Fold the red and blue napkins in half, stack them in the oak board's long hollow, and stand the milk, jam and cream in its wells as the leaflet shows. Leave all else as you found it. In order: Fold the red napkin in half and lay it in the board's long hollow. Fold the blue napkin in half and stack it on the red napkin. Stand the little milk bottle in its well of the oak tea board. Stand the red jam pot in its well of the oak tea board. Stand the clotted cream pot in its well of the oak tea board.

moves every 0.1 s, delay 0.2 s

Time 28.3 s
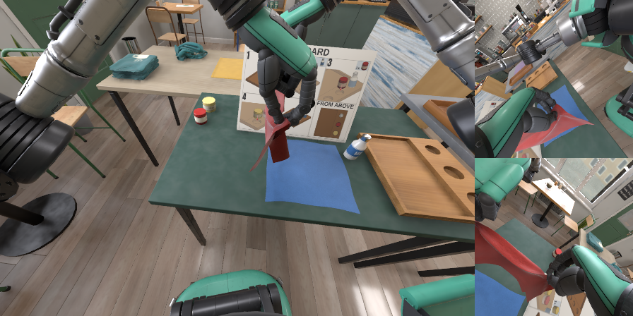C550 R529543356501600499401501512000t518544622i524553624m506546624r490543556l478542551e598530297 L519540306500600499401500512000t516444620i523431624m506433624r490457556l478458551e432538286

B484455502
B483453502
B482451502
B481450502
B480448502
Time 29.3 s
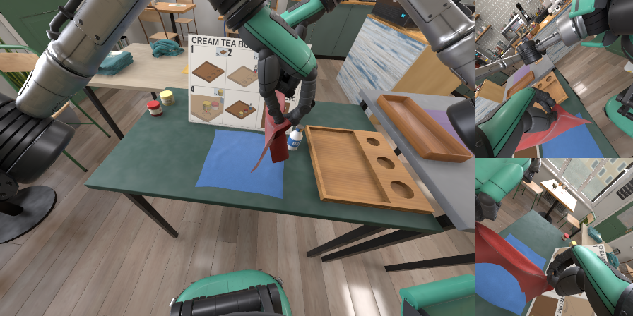C550 R529543356501600499401501512000t518544622i524553624m506546624r490543556l478542551e597530297 L519540306499600500401499512000t516444620i523431624m506433624r490457556l478458551e431538286

B480447502
B481448502
B482449502
B482451502
B482453502
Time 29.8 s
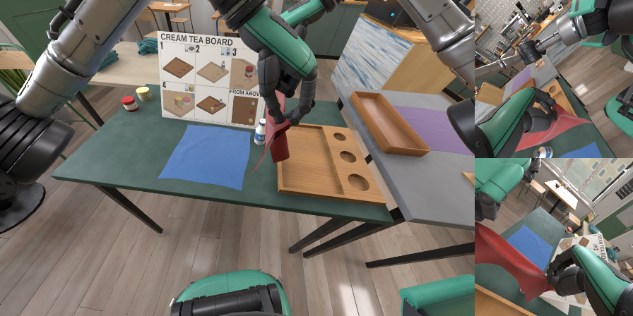C550 R529543356501600499401501512000t518544622i524553624m506546624r490543556l478542551e597530297 L519540306499600500401499512000t516444620i523431624m506433624r490457556l478458551e431538286

B483455502
L499499499 B485458502
B486461502
B487464501
B488468501
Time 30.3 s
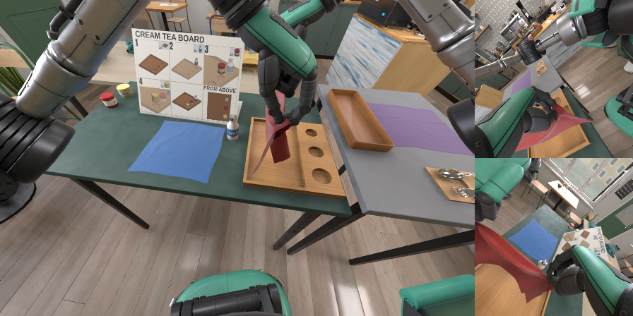C550 R529543356501600500401501512000t518544622i524553624m506546624r490543556l478542551e597530297 L519540306499600500401499512000t516444620i523431624m506433624r490457556l478458551e431538286

B489472501
B490475501
B492479501
B494483501
B496488501
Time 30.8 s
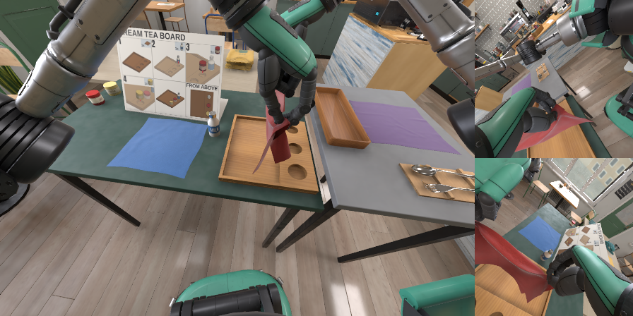C550 R529543356501600499401501512000t518544622i524553624m506546624r490543556l478542551e597530297 L519540306499600500401499512000t516444620i523431624m506433624r490457556l478458551e431538286

B497492500
hold
hold
hold
hold
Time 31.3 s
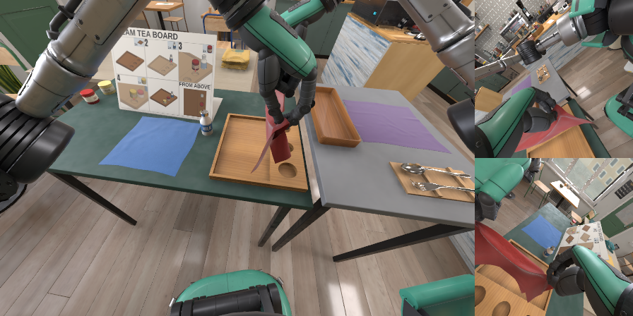C550 R529543356501600499401501512000t518544622i524553624m506546624r490543556l478542551e597530297 L519540306499600499401499512000t516444620i523431624m506433624r490457556l478458551e431538286

hold
hold
R506507505500501500500 L506508505500499500500
R512516511500502500500 L512518511500498499500
R518524517500503499500 L518527516500498499500
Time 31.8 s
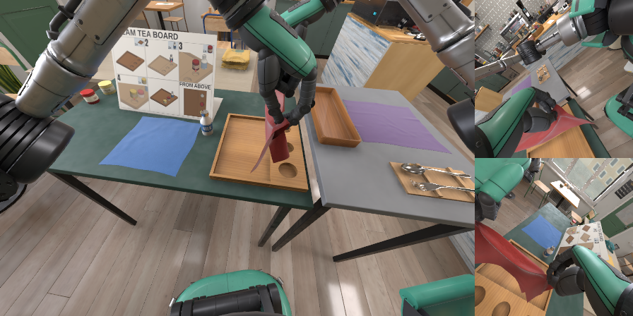C550 R529543356501600499401501512000t518544622i524553624m506546624r490543556l478542551e597530297 L519540306499600499401499512000t516444620i523431624m506433624r490457556l478458551e431538286

R522528520500503499500 L521531519500497499500
R524530522500503499500 L523534520500497498500
R523531522500503499500 L523535520500497498500
R518530520501503499500 L518535519501497498500
R511530517501503498500 L511533517501497498500
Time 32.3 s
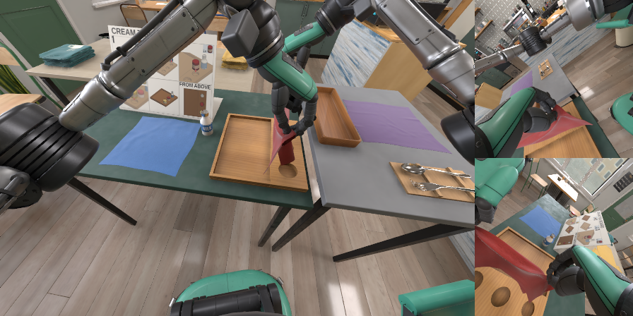C550 R538555365502600499401502517000t518544622i524553624m506546624r490543556l478542551e599535296 L528554314501600499400501508000t516444620i523431624m506433624r490457556l478458551e437544287

R499527513500502498500 L499529513500498497500
R487522510500501498500 L487524509500499497500
R476518507500501497500e485501508 L475519507500499497500e477513492
R468514505500501497500e482499510 L468515505500500497500e472512491
R464511505500500497500 L465513504500500497500e471512489
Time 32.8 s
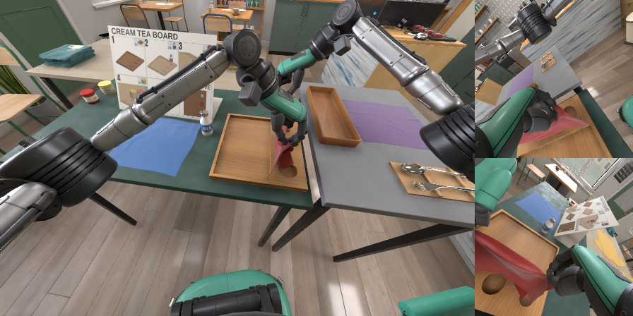C550 R542571373505600499402505521000t518544622i524553624m506546624r490543556l478542551e595539298 L531571323505600499400505504000t516444620i523431624m506433624r490457556l478458551e438553285

R463511505500500497500 L464512505500500497500
R465511505500500497500m499495497 L466511505499500497500
R468514504500500497500 L468514504499500497500
R471518504500500497500 L472517503499500497500
R473521503500500497500 L475520503500500497500
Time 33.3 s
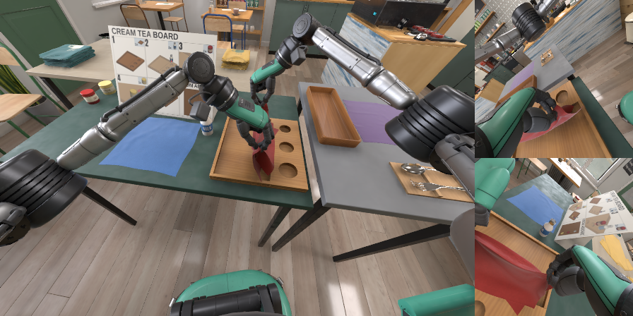C550 R524578376511599498403511521000t518544622i524553624m506546624r490543556l478542551e583539303 L514579325511599499401511504000t516444620i523431624m506433624r490457556l478458551e424559279

R477523503501500497500 L479521503500500497500
R480523503501500497500 L482521503499500498500
R483524503 L484521502
R485522502 L486521501
R489518502500500500500 L490517501500501500500
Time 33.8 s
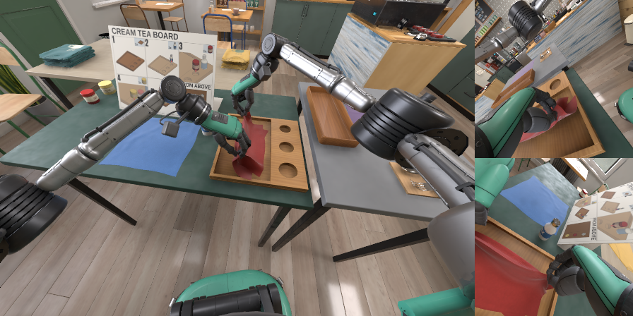C550 R510589378517599498404517521000t518544622i524553624m505545623r490543556l478542551e570542306 L501589327517599498401517503000t516444620i523431624m506433624r490457556l478458551e416566271

R492514501 L493513501
R496508500 L496507500500500500500
hold
R500499500
hold
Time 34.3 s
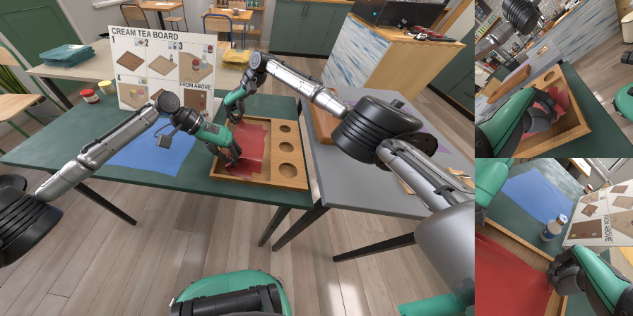C550 R505599378517598498404518521000t518544622i524553624m505545623r490543556l478542551e563545306 L496597327517599497402517504000t516444620i523431624m506433624r490457556l478458551e414569268

hold
Rt498502499i499500500m501503500r500499502l500499501 Lt500505501i500503500m501502500r500501502l500501501
R499499500t497490502i501509501m501515502r500499504l501499503 Lt499520504i500501501m501499501r500501504l500501503
Rt497481503i502513501m501521502r500497507l501498507 L499499500t499529504i501499501m501497501r500503507l501503506
R499499500t496479503i501513501m501521502r500498507l500499504 L499499501t499526503m500497501r500502507l501502507
R498499500t499488501i499509501m500513501r500499505 L498500501501500499500m500498501r500501505
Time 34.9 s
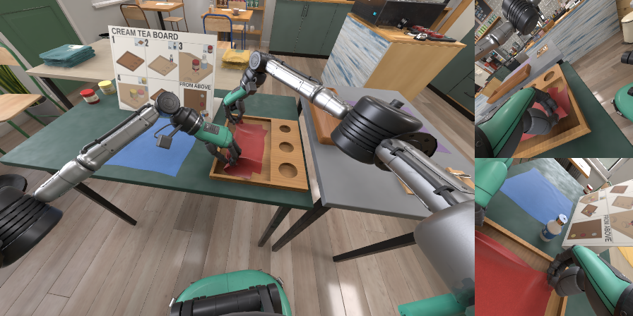C550 R504599378517598498404517521000t517540623i524558625m506553624r490542559l479541553e563545306 L496597327517599497402517504007t515455622i523433625m506433624r490458559l478459553e414569268

R497499500i499504500m500505500l500500502 L498499500
R495497500r500500502 L494497501r500500502
R492494501 L492495501t500504501
R490489501500500501500l500500501 L490489502500500501500t500505501
R491485500500500502500 L490485501500500503500t500506501e494489503
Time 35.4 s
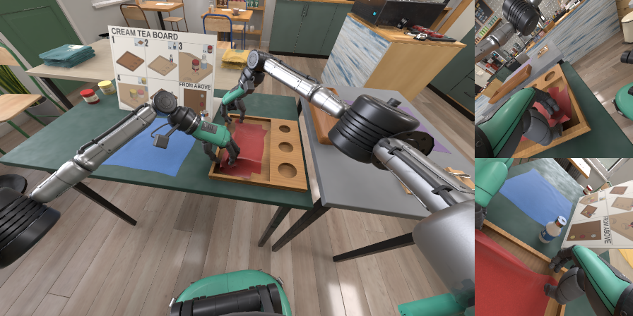C550 R503598378517598498404517521030t515524624i524569625m506569625r490540566l478540558e561545307 L494597328518598498402518504026t515472624i524431625m507430625r490460566l479461559e413569268

R496479498501500505500e509492501 L495478499501500505500t500503500e495485506
R502475495501500507500t500497500i500503500m500503500l501499501 L502474495501500506500t500502500i500497500m500498500e499484508
R508475486501499507500t500492500i500508500m500509500 L508474486501501507500t500507500i500491500m500492500
R510480475501498507500t500487500i500513500m500514500 L511478475501502507500t500512500i500487500m500487500
R509487463500497505500t500489500 L511485463501503506500i500489500m500489500
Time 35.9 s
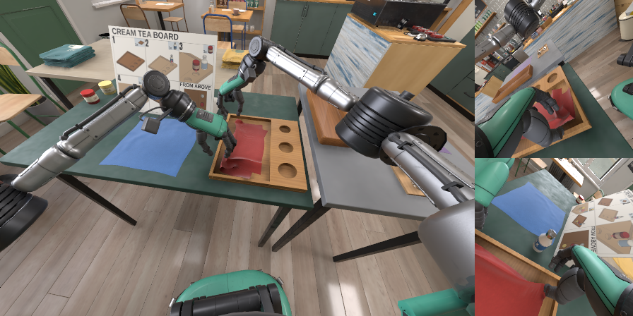C550 R500588377509600499403509521033t515523624i524571625m506571625r490540566l479539559e564542307 L492587327510599499401510504034t515478624i524429625m507429625r490460566l479461559e411563270

R507494454500496504500 L510493455500504504500
R506501451500496503500 L508500451500504502500
R505505452499497502500e536507483 L508504453500503502500
R504507460499497501500e527504486 L507506461500503502500
R503507470499498501500e519504489 L505505471
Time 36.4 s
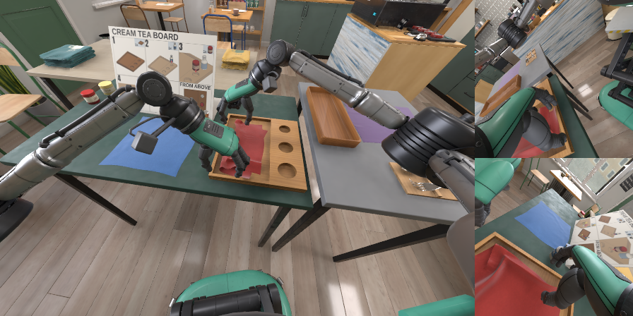C550 R504583356501600501401501515058t515510624i524583625m506584625r490540566l479539560e587546301 L497582306502600501401502510057t515489624i524417625m507417625r490460566l479461559e407561268

R502505484499499501500e510502493 L502503485499501500500
L501501495
hold
hold
L500500500
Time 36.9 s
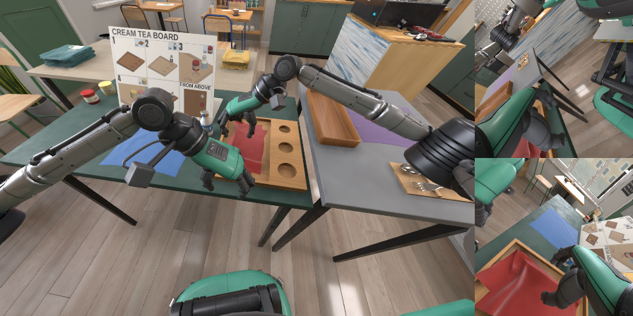C550 R505586346500600501401500513058t515510624i524583625m506584625r490540566l479539560e596548296 L499584295500600500401500513058t515489624i524417625m507417625r490460566l479461559e405563265

R500499499
R500499505t500507500i500494500m500495500 L500500505t500493500i500506500m500506500
R500499515500501500500i500489500m500489500 L500499516500499500500i500511500m500511500
R499501526500502500500i500495500 L499500528500498500500i500507500m500505500
R499503536500503500500t500504500i500495500m500495500 L498503537500497500500t500496500i500505500m500505500
R499504540500503500500t500504500m500498500 L498505541500497500500t500496500e511495512
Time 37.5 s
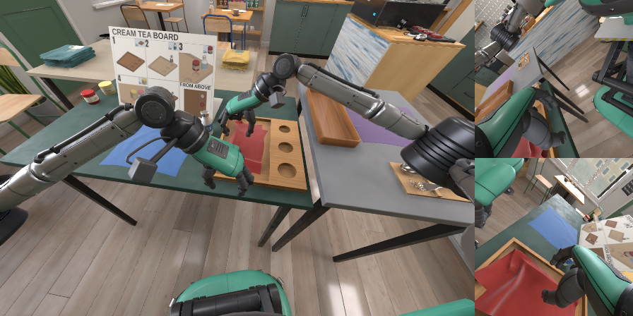C550 R505586349500600500401500514048t515515624i524577625m506579625r490540566l479539560e594548297 L499584298500600500401500512047t515485624i524422625m507422626r490460566l479461559e406563266

R499506541500503500500 L498507542501497501500i500502500
R500507538501503500500i500498500m500498500 L499508540501497500500t500496499i499503499m500503499r500500499
R500507534501503500500t500508499i499495499m500495499r500500498l500501498 L499508535501497500500t500499500i500501500m500501500r500500499
R499507527t500501500i499500500m500500501r500500499l500501500 L499508527r499500500
R499507520501501500500i500502500m500501500r500500501 L499507520501499500500r500500501
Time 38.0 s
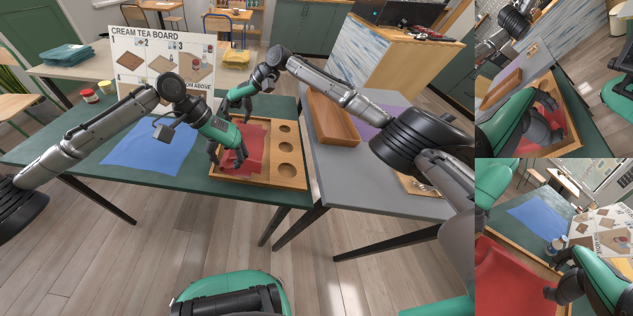C550 R505589368500600499402500519037t515520624i524572625m506572625r490540566l479539560e581548303 L498587319500600500400500507036t515479624i524428625m507428625r490460566l479461559e413561272

R500505512501501500500r500500501l500500501 L500505512500499500500
R500502505m500501500
L500500500
hold
hold
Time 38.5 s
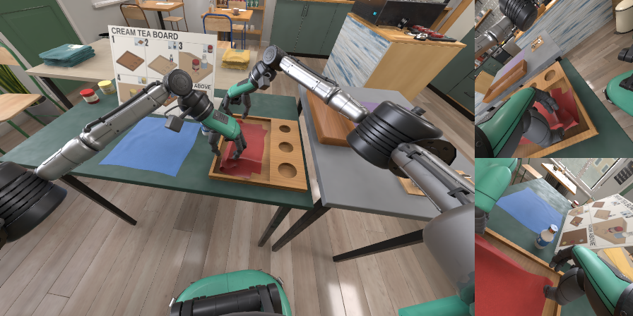C550 R505592378500600500402500521036t515521624i524572625m506572625r490540566l479540559e571547305 L497590329500600499400500505036t515479624i524428625m507428625r490460566l479461559e417561275

hold
R501506500 L500506500
R502513500 L500512500
R503518500 L500517500
R503518500500501500500e502505498 L500517500
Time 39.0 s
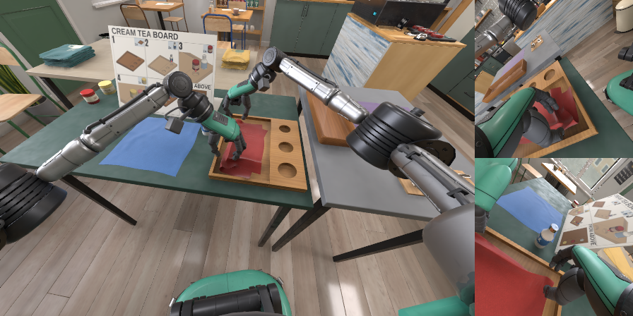C550 R505594378500600500402500521036t515521624i524573625m506572625r490540566l479540559e572548305 L497592329500600500400500504036t515479624i524428625m507428625r490460566l479461559e417561274

R502515500e502503499 L500514499
R501510499 L500509499501500500500
R500505499 L500505499
L500501500
hold
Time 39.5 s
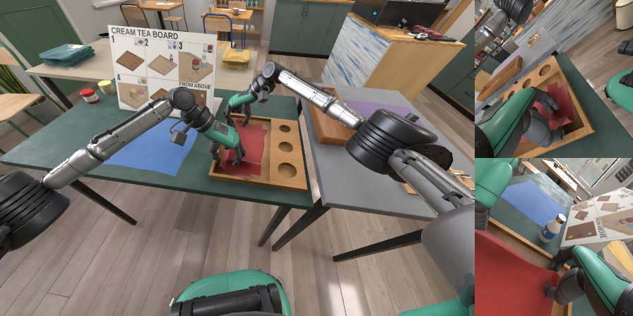C550 R506601378500600500402500522036t515521624i524573625m506572625r490540566l479540559e572550304 L497599329500600500400500504035t515479624i524428625m507428625r490460566l479461559e417564273

Rt500503500i500498500m500497500 Lt500497500i500503500m500503500
Rt500506500i500496500m500495500 Lt500495500i500505500m500505500
Ri500496500m500495500 Lt500495500i500505500m500505500
Rt500505500i500496500m500495500 Lt500495500i500505500m500506500
Rt500504500i500496500m500495500 Lt500496500i500505500m500505500
Rt500504500i500496500m500495500 Lt500496500i500505500m500506500
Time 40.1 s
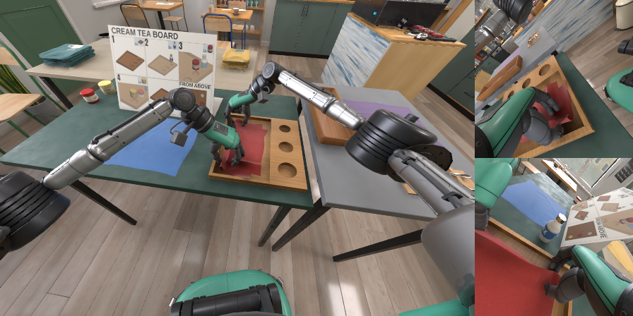C550 R506601378500600500402500522027t515526624i524569625m506568625r490540566l479540559e572550304 L497599329500600500400500504027t515474624i524432625m507432625r490460566l479461559e417564273

Rt500504500i500495500m500495500 Lt500496500i500505500m500506500
Rt500504500i500495500m500495500 Lt500496500i500505500m500506500
Rt500504500i500495500m500495500 Lt500496500i500505500m500506500
Rt500505500i500495500m500495500 Lt500495500i500506500m500506500
Rt500505500i500495500m500495500 Lt500495500i500506500m500506500
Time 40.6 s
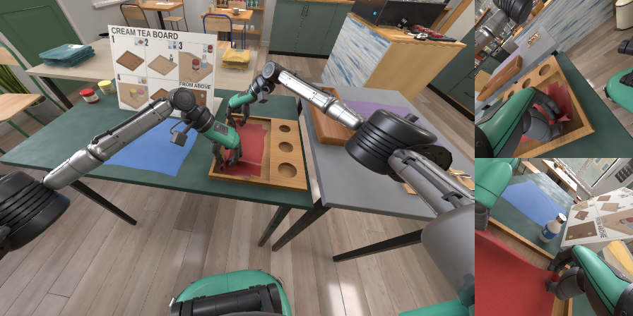C550 R506601378500600500402500522014t515532624i524562625m506560625r490540566l479540559e572550304 L497599329500600500400500504012t515468624i524440626m507441626r490460566l479461559e417564273

Rt500505500i500495500m500495500 Lt500495500i500506500m500506500
Rt500505500i500495500m500494500 Lt500495500i500506500m500506500
Rt500505500i500495500m500494500 Lt500494500i499506499m500505499
Rt500506500i500494500m500494500 Lt500493500
Rt500508499i500494499 Lt500492498m499505498
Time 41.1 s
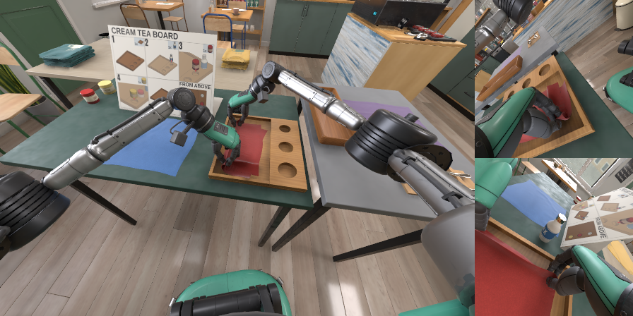C550 R506601378500600500402500522000t515539625i524555626m506552626r490540566l479540559e572550304 L497599329500600500400500504000t515463625i525448626m507449627r490460566l479461559e417564273

Rt500505498i499497499m499496498 Lt501486495i498506498m498508496r500500498l500500499
Rt500513496i498495498m499491496r500500499l500500499 Lt502480492i497510496m498511494r500500497l501500497
Rt501519493i497492497m498489494r500500497l500500497 Lt502477492i497510496m499512494r500500497
Rt501523491i497490496m498487493l501500497 Lt502478492r500500497l501499497
Rr500500497 Lr500500497
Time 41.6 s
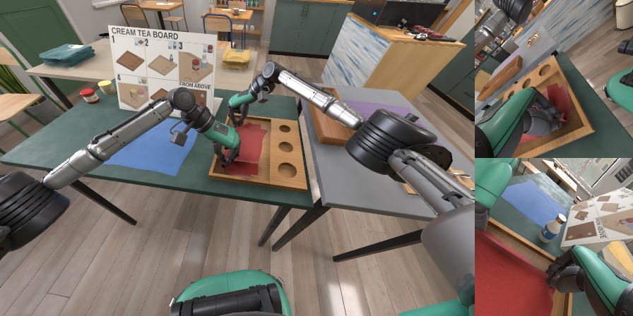C550 R506601378500600500402500522000t515538626i524551626m507551627r490540566l479540559e572550304 L497599329500600500400500504000t515462626i524451625m506451627r490460565l479461558e417564273

Rr500500497l501501498 Lr500500497l500500498
Rm496488493r500500497l500500498 Lr500500497l500500498
Rr500500497l500500498 Ll500500498
Rr500500497l500500498 Lr500499497l500499498
R500499500l500501498 L500499500l500499498
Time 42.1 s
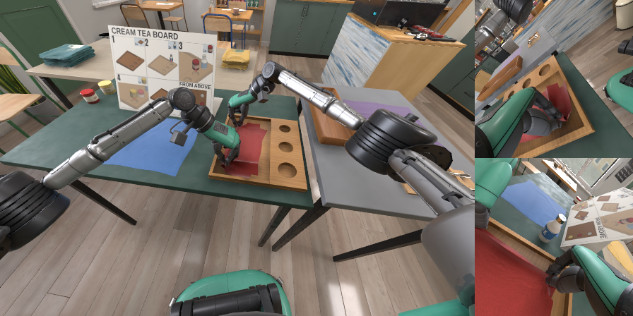C550 R506601378500600500402500522000t517539626i524551626m509550627r490540561l479540555e572550304 L497599329500600501400500504000t515462626i525451625m508451627r490460560l479461554e417564273

R501494500r500501498l500501498 L502494500
R501487500r500501498l500501498 L504488499r499499499l500499499
R502480500 L507481499m497510494
R504475499r499501499l500501499 L509476499r500499499l500499499
R507471499 L512472499499499500500r500499499e506486509
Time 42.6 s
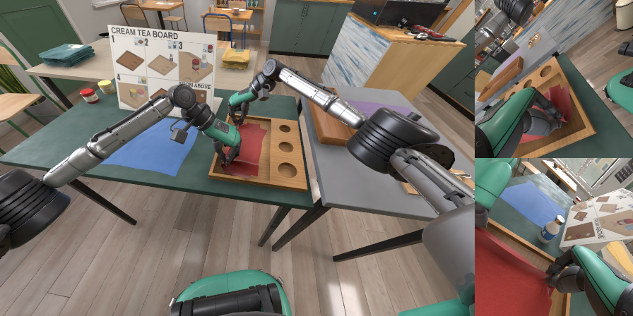C550 R506599378500600500402500522000t517539626i524551626m508550627r490541558l478541552e573549304 L498596329500600500400500504000t515462626i525451625m508451627r490459557l478459552e418563273

R511470499500499500500r500502499 L515471498
R515468498 L519469498500500500500r500499499
R519468497 L522468498
R522468497 L524468497
R524471497 L526470496500500499500
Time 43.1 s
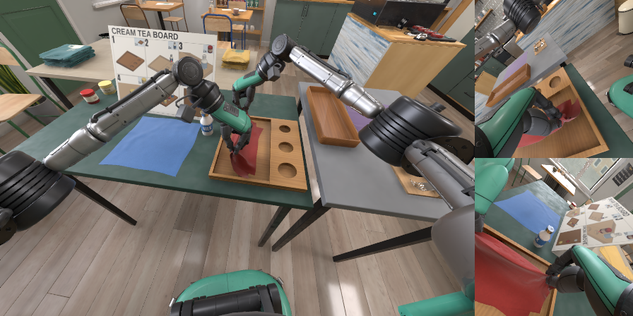C550 R511584378500600500402500521000t517539626i524551626m508550627r490542556l478542551e577544305 L505582328500600500400500504000t515462626i525451625m508452627r490458556l478458551e422557279

R527475496500500499500e517487495 L528474496
R531479496 L531479496500500499500
R535484495499500498500 L535484495500500498500
R537488495499500498500 L538488494
R537490495499500498500 L537490495500500498500
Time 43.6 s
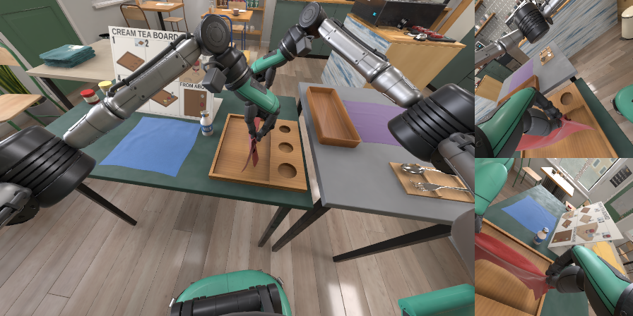C550 R524570376501600501402501521000t517539626i524551626m508550627r490543556l478542551e586538302 L520568327501600500400501504000t515462626i525451625m508452627r490457556l478458551e433550285

R535491495499500498500t500522492 L535491495500500497500e523490505
R529492495500500498500 L530492495e517487504
R523493496 L523493496e512485503
R513496498 L512496498500500499500e506490502
R504499499499500499500
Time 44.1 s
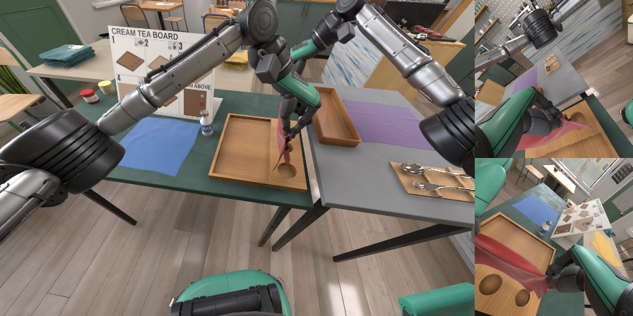C550 R543564374504600500402504521000t517539626i524551626m508550627r490543556l478542551e595536298 L539562324504600499400504504000t515462626i525451625m508452626r490457556l478458551e446544288

hold
L499499500
hold
hold
hold
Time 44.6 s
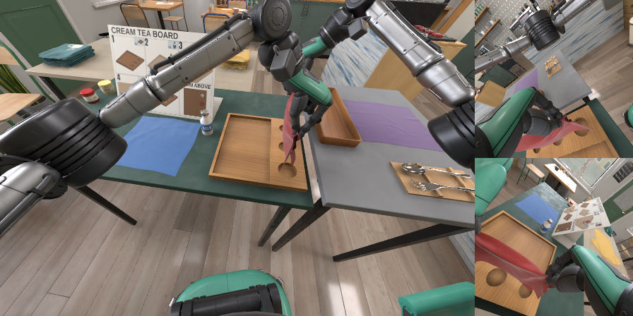C550 R547563373505600499402505521000t517540626i524551626m508550627r490543556l478542551e596536297 L542561324505600499400505504000t515462626i525451625m508452626r490457556l478458551e448541288

hold
hold
hold
hold
hold
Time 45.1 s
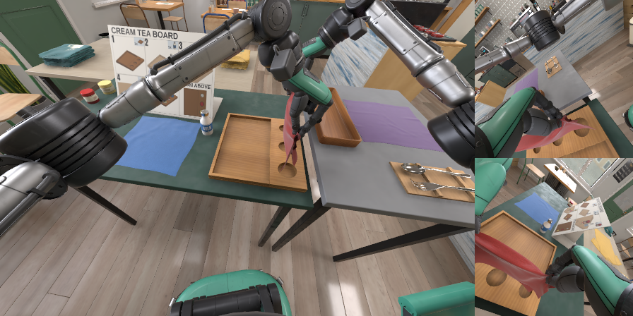C550 R547563373505600499402505521000t517540626i524551626m508550627r490543556l478542551e596536298 L542561324505600499400505504000t515462626i525451625m508452626r490457556l478458551e448541288

hold
hold
hold
hold
hold
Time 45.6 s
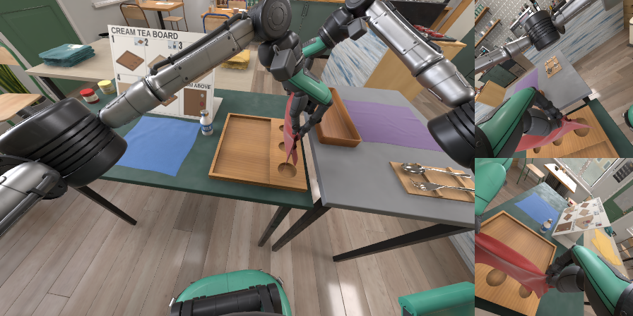C550 R547563373505600499402505521000t517540626i524551626m508550627r490543556l478542551e596536298 L542561324505600499400505504000t515462626i525451625m508452626r490457556l478458551e447541288

hold
hold
R497502502 L498507502e495500499
R494506504 L495516505e490500499
R491510506500500499500 L491523507500500499500e488506498
R488512507 L489526508
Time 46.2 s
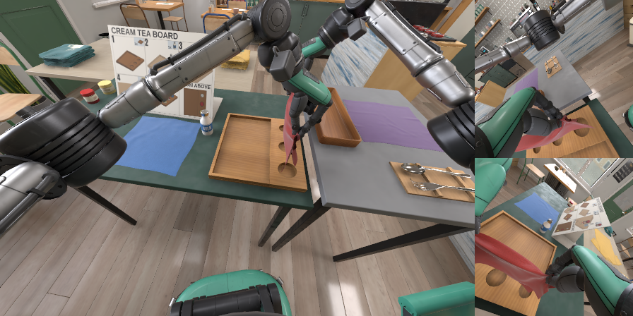C550 R546563374505600499402505521000t517540626i524551626m508550627r490543556l478542551e596536298 L542562324505600499400505504000t515462626i525451625m508452626r490457556l478458551e447541288

R484512507500500499500 L485526507500500498500
R480513506500500498500 L480524506500500498500
R474512505500500497500 L474520506500500497500
R469511504500500497500 L469516505500500497500
R465509504500500497500e478498508 L465512504500500498500
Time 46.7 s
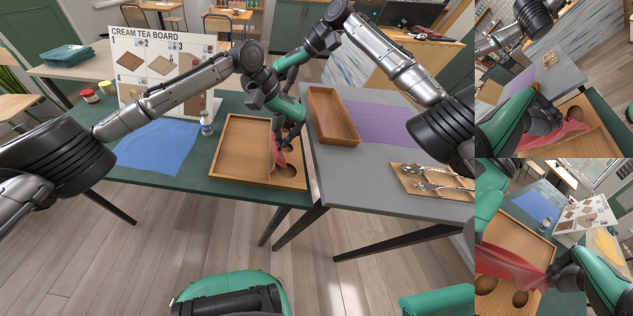C550 R539570377507600499403507521000t517540626i524551626m508550627r490543556l478542551e589537301 L534575328508600499400508504000t515462626i525452625m508452626r490457556l478458551e440548286

R464508503e477497509 L464509503499500498500
R464509503500500498500 L464508503499500498500
R466512503500500498500 L465509502499500498500
R471516502500500498500 L468512502500500498500
R477522501500500498500 L472514501500500498500
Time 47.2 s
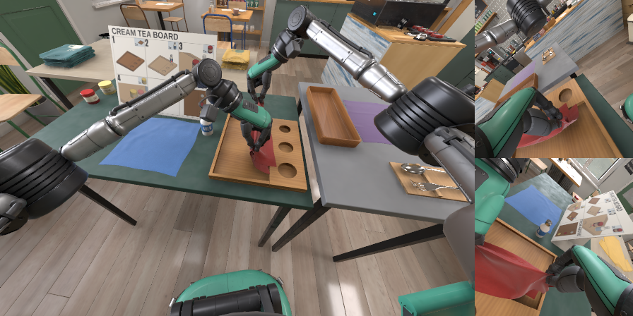C550 R521576379512599498403512521000t517540626i524551626m508550627r490543556l478542551e577537305 L517582330513599499401513504000t515462626i525452625m508452626r490457556l478458551e426555281

R484526500500500498500 L478517500499500498500
R490528499501500498500 L483518499
R493529499 L487518499500500499500
R494526499500500499500 L490516499500500499500
R495522499 L492513500
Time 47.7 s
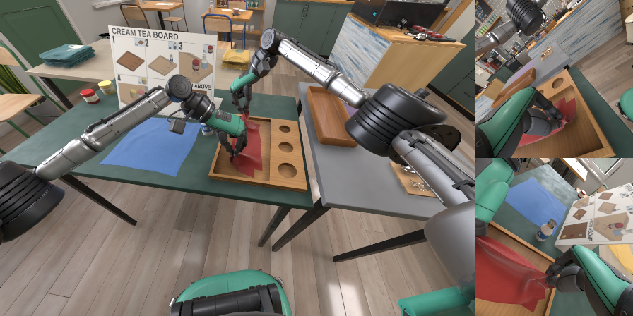C550 R510588379516599498404516521000t517540626i524551626m508550627r490543556l478542551e568541307 L503590330516599498401516503000t515462626i525452625m508452626r490457556l478458551e416561274

R497516500 L494510500
R499509500
L499502499
hold
hold
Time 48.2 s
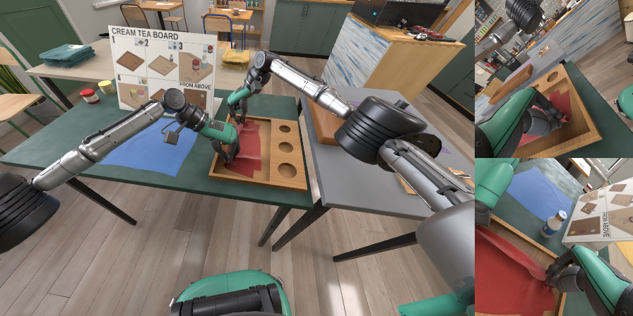C550 R508598379517598498404517521000t517540626i524551626m508551627r490543556l478542551e565546306 L499597330517598498402517503000t515462626i525452625m508452626r490457556l478458551e414564271

L500499500
R499500500t500514494i498495498m497494495r499500502l501499501 Lt501485494i498504498m498504496r500500502l500501501
Rt499499498i500507500m499508498r500497503l501498505 L499499500t500500498i500491501m499491499r500501503l501501503
Rt498486499i500515500m499517499r500498505 Lt500512499i500484500m499483499r500502508l501502507
R499500500t499483499i500517499m499518499r500499504 L498499500t500515500i500482501m500481500r500501505l501502507
R497499500m499512500r500500503 L497499501t500513500i499486500
R495497500t500494500i500505500r500500502l500500502 L495497501500501500500t500505500r500500502
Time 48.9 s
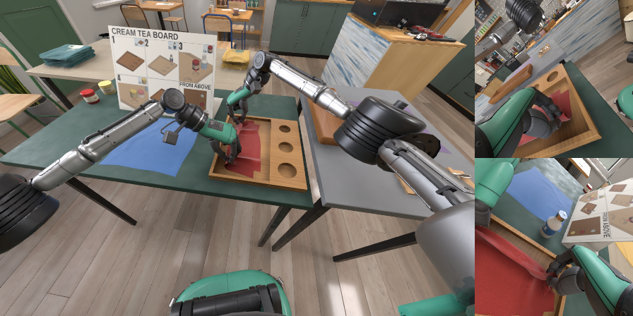C550 R508599379517598498404517521005t516538624i524558626m507558625r490540560l479540555e565546306 L499597330517598498402517503005t515464624i524444626m507443625r490459560l479460554e414564271

R492494500500501501500m500501500r500500502 L492494501i500498499m500499500l500500501
R491489501500501502500r500500502l500500502 L491489501500500501500r500500502l500500501
R492483500500500503500r500500502e498491502 L492484501500500503500r500500502
R497477497501499505500r500500502l500500501 L497477498501500505500
R503474493501499506500t500497500i500503500m500503500r500500502 L502473493501501506500t500503500i500497500m500497500r500501501
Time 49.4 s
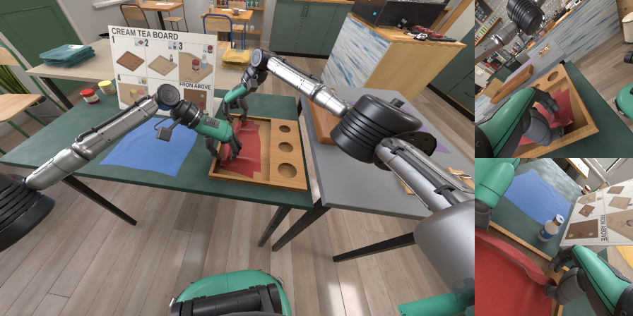C550 R504596379516599498404516522031t515524624i524569626m506570625r490540564l478540558e562545307 L495594331517599498401517504030t515476624i524431625m507430625r490459564l479461559e413562271

R506475484501499507500t500492500i500509500m500508500l500499501 L506475483501501507500t500508500i500492500m500492500
R506480474501498507500t500487500i500513500m500513500 L508480472501502507500t500513500i500487500m500487500
R504488462500497505500 L507488460501503505500t500511500e488493495
R502496453500497504500l501500500 L505495452501503504500e484497490
R501502451500497503500 L504501449500503502500e484502487
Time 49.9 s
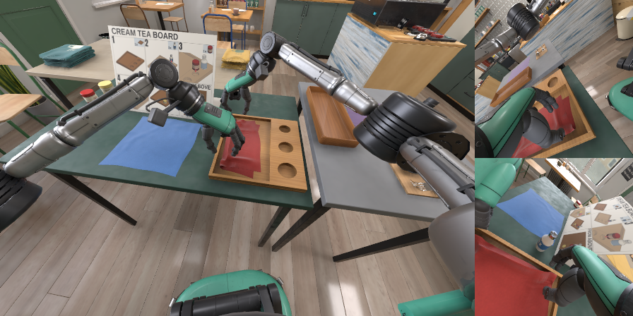C550 R505584373505600500402505520046t515517624i524578626m506577625r490540566l478539559e575544305 L496582324506600499400506506045t515483625i524423625m507423625r490460566l479461559e411556273

R500505453499497502500 L504505451500504502500e486504487
R500507461499497501500 L503506460e489504490
R500507470499497501500e517502490 L502506470499502501500e493503493
R500505484 L501504484
R500501495
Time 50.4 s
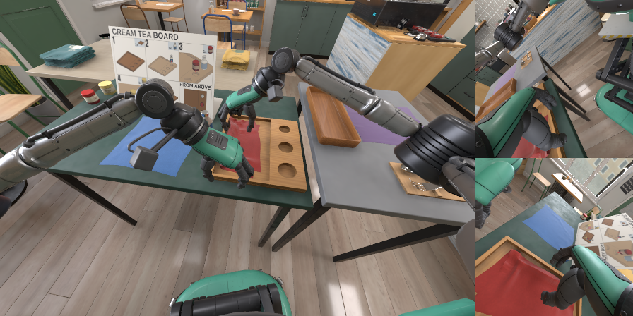C550 R505584350500600501401500514057t515511624i524583626m506583625r490540566l479539559e593548298 L498583299501600501401501512057t515490625i524417625m507417625r490460566l479461559e403556267

hold
hold
B500501500
B502506500
B507515499
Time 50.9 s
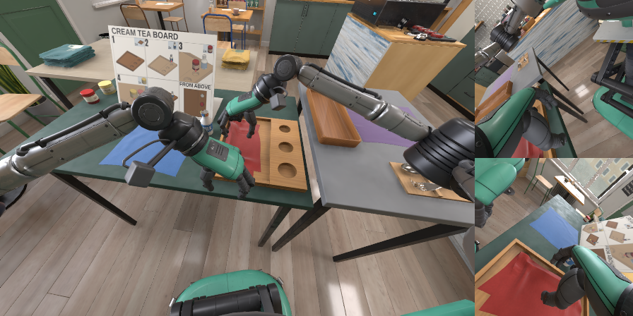C550 R505586345500600500401500513058t515511624i524583626m506583625r490540566l479539559e596548296 L499584295500600500401500513057t515490625i524417625m507417625r490460566l479461559e403557266

B512526498
B516536498
B519545497
B522551496
B525556496
